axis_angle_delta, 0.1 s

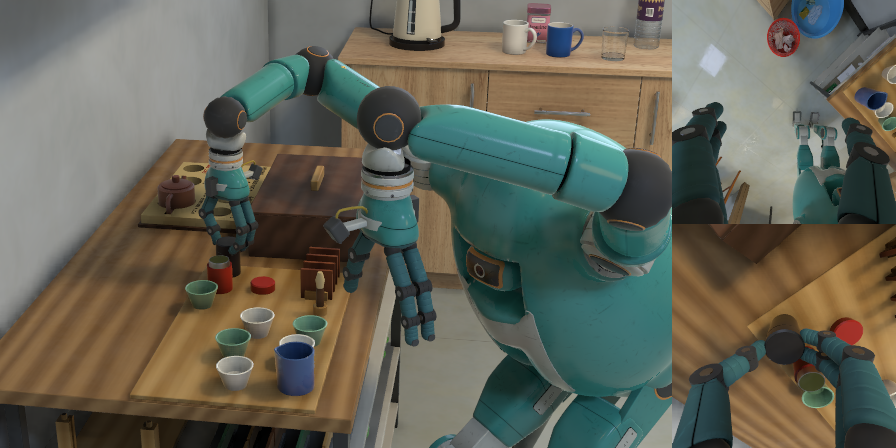R 429 -397 72, 2 0 -100, -34 94 -1, 34, tips 0 -26 144, 12 25 147, -12 24 146. L 546 275 273, 0 0 -100, 0 -100 0, 126, tips 0 75 145, 12 -74 147, -12 -74 147. Base. Camera 1206 1230 876, -48 -78 -39, -85 53 0

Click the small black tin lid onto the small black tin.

right position: 0.0 0.0 -1.2; rotation: -0.15 0.99 0.08 0.3; gripper: 1.9; thumb: 0.0 3.6 -1.8; index: 0.0 -2.9 -1.2; middle: 0.0 -2.9 -1.2
left position: 0.1 -0.1 0.0; rotation: 0.51 0.85 0.09 0.1
base: 0.0 0.0 0.0
